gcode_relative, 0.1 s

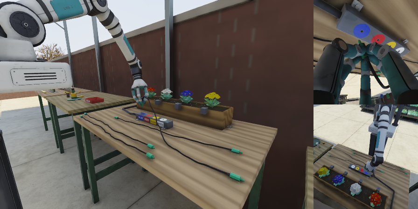R 614 106 922, -10 -33 -94, -26 -90 34, 10, tips 0 -14 143, 11 -4 148, 8 10 145, -8 10 145, -14 -4 148. Base. Camera 27 -643 1119, 68 70 -22, 72 -70 -3

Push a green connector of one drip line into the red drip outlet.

G91 G1 X4.1 Y-9.0 Z-1.5 A-3.2 B0.8 C-0.6 S0.0
